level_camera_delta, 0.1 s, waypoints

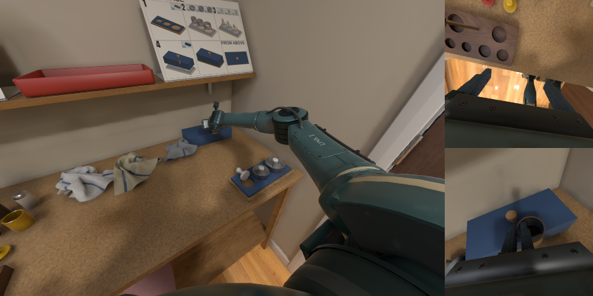R -64 380 734, -22 57 79, 96 1 26, 9. L -460 262 51, 0 100 0, 85 0 52, 110. Base. Head -32 36. Camera 520, 0 58 81, 100 0 0

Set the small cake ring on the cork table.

R500500500499500500497 L500500500 B500500500 E501500
